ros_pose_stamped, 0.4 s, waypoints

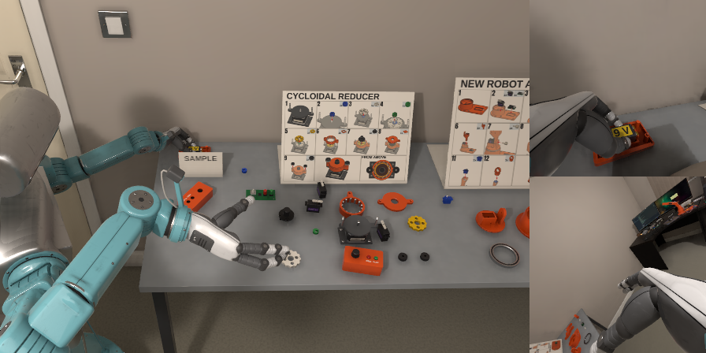R 487 -389 503, 97 8 -22, 4 -98 -20, 96, tips 15 -12 123, 21 106 124, 4 106 125. L 645 364 26, 64 -31 -71, -43 -90 1, 10, tips 15 -30 124, 15 -65 125, 6 -45 62. Base. Camera 172 -897 1216, 37 61 -70, 87 -49 4
right_pose: {position: {x: 0.4868, y: -0.3886, z: 0.5028}, orientation: {x: -0.780, y: 0.047, z: -0.617, w: 0.088}}
right_gripper: {position: 0.0960}
right_thumb: {thumb_x: 0.0150, thumb_y: -0.0120, thumb_z: 0.1231}
right_index: {index_x: 0.0212, index_y: 0.1056, index_z: 0.1243}
right_middle: {middle_x: 0.0040, middle_y: 0.1063, middle_z: 0.1253}
left_pose: {position: {x: 0.6446, y: 0.3639, z: 0.0260}, orientation: {x: 0.902, y: -0.202, z: 0.372, w: 0.088}}
left_gripper: {position: 0.0102}
left_thumb: {thumb_x: 0.0146, thumb_y: -0.0297, thumb_z: 0.1242}
left_index: {index_x: 0.0153, index_y: -0.0646, index_z: 0.1252}
left_middle: {middle_x: 0.0062, middle_y: -0.0452, middle_z: 0.0623}
base: {forward: 0.0000, left: 0.0000, turn_left: 0.000}

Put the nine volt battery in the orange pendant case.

right_pose: {position: {x: 0.4867, y: -0.3886, z: 0.5029}, orientation: {x: -0.780, y: 0.046, z: -0.617, w: 0.088}}
left_pose: {position: {x: 0.6447, y: 0.3639, z: 0.0225}, orientation: {x: 0.902, y: -0.201, z: 0.372, w: 0.088}}
left_gripper: {position: 0.0000}
left_thumb: {thumb_x: 0.0137, thumb_y: -0.0297, thumb_z: 0.1242}
left_index: {index_x: 0.0153, index_y: -0.0636, index_z: 0.1252}
left_middle: {middle_x: 0.0062, middle_y: -0.0453, middle_z: 0.0623}
base: {forward: 0.0000, left: -0.0001, turn_left: 0.000}
